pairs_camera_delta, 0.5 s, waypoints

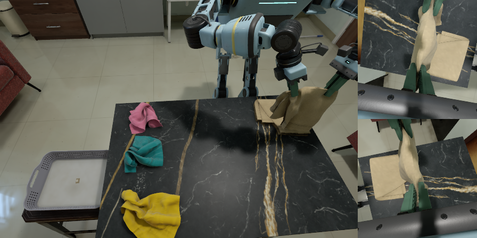R 402 -95 657, 45 69 57, -1 64 -77, 7. L 523 -96 658, -30 74 61, 0 -64 77, 7. Base. Camera 1471, 1 -58 -81

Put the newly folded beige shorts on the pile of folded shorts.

R: position x=+18 y=+59 z=+12 rotation rx=-5.8 ry=+0.2 rz=-0.1 grip=-2 | L: position x=+17 y=+58 z=+13 rotation rx=-5.9 ry=+0.5 rz=-0.4 grip=-3
